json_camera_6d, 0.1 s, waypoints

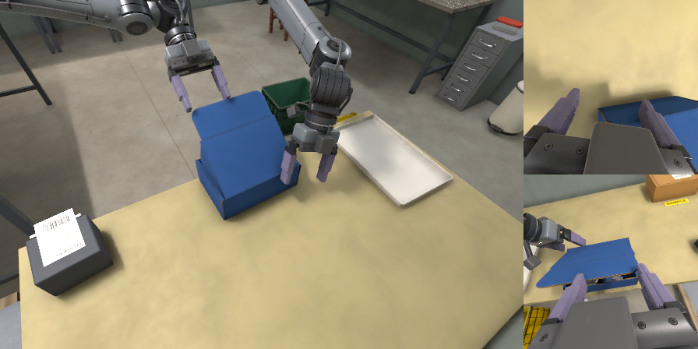R -121 -165 598, 40 92 2, -85 38 -37, 80. L 102 5 646, -18 89 43, -90 3 -44, 94. Base. Camera 555, 4 -65 -76
{"right": {"position": [-0.121, -0.165, 0.598], "rotation": [0.347, -0.127, -0.929, -0.850, 0.376, -0.369], "gripper": 0.080}, "left": {"position": [0.102, 0.005, 0.646], "rotation": [0.402, 0.463, -0.790, -0.897, 0.029, -0.440], "gripper": 0.094}, "base": [0.000, 0.000, 0.000]}

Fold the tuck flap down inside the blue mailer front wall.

{"right": {"position": [-0.120, -0.160, 0.599], "rotation": [0.350, -0.123, -0.929, -0.849, 0.376, -0.370], "gripper": 0.080}, "left": {"position": [0.100, 0.005, 0.648], "rotation": [0.400, 0.466, -0.790, -0.898, 0.029, -0.438], "gripper": 0.094}, "base": [0.000, 0.000, 0.000]}
